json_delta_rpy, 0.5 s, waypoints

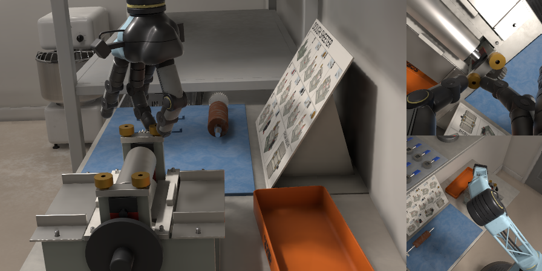R 697 -185 194, 1 1 -100, -72 69 0, 17, tips 0 -21 175, 30 108 171, 0 18 178, -30 96 176. Camera 892 -1083 503, -12 93 -35, 99 12 -4

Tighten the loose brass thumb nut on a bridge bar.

{"arm": {"position": {"x": 0.7, "y": 1.1, "z": -1.2}, "rotation": {"roll": 0.0, "pitch": 0.0, "yaw": -0.2}, "grip": 0.13, "thumb": {"thumb_x": 0.0, "thumb_y": -2.2, "thumb_z": 0.5}, "index": {"index_x": 0.0, "index_y": 0.2, "index_z": 0.1}, "middle": {"middle_x": 0.0, "middle_y": 1.4, "middle_z": 0.3}, "ring": {"ring_x": 0.0, "ring_y": -0.1, "ring_z": 0.1}}}
